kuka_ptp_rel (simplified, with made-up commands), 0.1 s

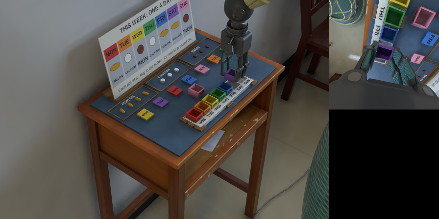R joints 157 18 19 122 -33 -45 -57, 601 -171 871, 0 0 -100, 100 6 0, 39. Torso joints 423. Camera -178 977 1929, 51 -55 -66, -74 -68 -1

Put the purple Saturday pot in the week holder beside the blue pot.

PTP_REL {A1 -0.70, A2 -0.27, A3 -0.27, A4 0.18, A5 -0.33, A6 0.96, A7 0.17}
GRIP(31.4)
